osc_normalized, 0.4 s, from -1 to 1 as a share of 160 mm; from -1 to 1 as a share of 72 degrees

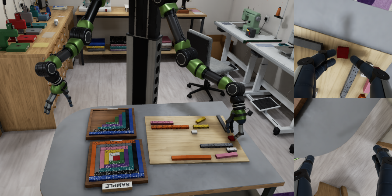R 685 -98 97, 20 2 -98, 96 -22 19, 126, tips 0 -75 146, 12 74 147, -12 74 147. L 371 782 52, 0 0 -100, 74 68 0, 31, tips 0 25 146, 12 -23 147, -12 -23 147. Base. Camera 1437 773 828, -77 -36 -52, -45 89 4

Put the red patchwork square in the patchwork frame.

[0.000, 0.000, 0.000, 0.000, 0.000, 0.000, -1.00, 0.000, 0.000, 0.000, 0.000, 0.000, 0.000, 0.000, 0.000, 0.000, -0.002, -0.001, -0.109, 0.000, 0.000, 0.000, 0.44, 0.000, 0.000, 0.000, 0.000, 0.000, 0.000, 0.000, 0.000, 0.000, 0.000, 0.000, 0.000]
